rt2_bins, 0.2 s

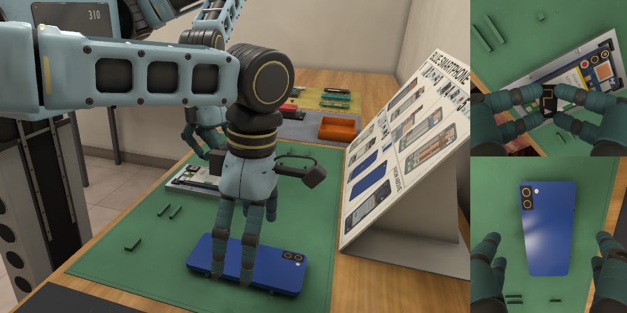R 521 -196 53, 0 0 -100, 0 -100 0, 112, tips 19 -66 131, 19 66 131, -19 66 131, -19 -66 131. L 377 27 51, 7 2 -100, 88 -47 5, 10, tips 19 13 108, 19 -14 108, -19 -14 108, -19 13 108. Base. Camera 619 -554 349, -28 86 -42, 95 32 2

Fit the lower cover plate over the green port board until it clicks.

0 128 128 128 128 128 128 0 128 128 128 128 128 128 128 128 128 128 128 128 110 114 121 127 133 181 255 128 128 128 128 128 128 128 128 128 128 128 128 128 128 128
